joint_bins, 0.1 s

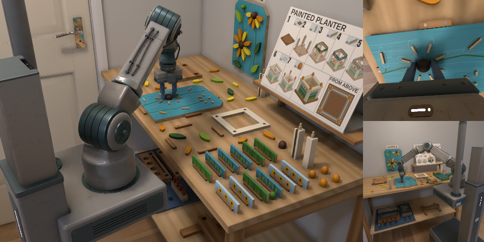R joints -25 54 28 75 -27 57 -21, 529 412 28, 0 0 -100, 98 -18 0, 40. Torso joints 469. Base. Camera -302 -877 739, 50 72 -48, 82 -57 -1

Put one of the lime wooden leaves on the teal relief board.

128 126 129 128 129 130 128 92 128 128 128 128
